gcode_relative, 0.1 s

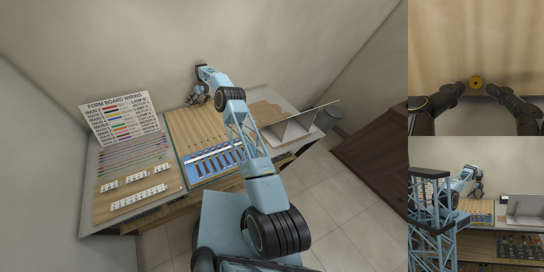R 939 342 53, -1 1 -100, -44 90 1, 32, tips 0 -29 176, 30 125 157, 0 26 178, -30 125 157. Base. Head 7 54. Camera 13 212 828, 59 7 -81, 12 -99 0

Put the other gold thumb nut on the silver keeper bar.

G91 G1 X0.4 Y0.1 Z-0.1 A0.0 B0.0 C0.0 S31.7
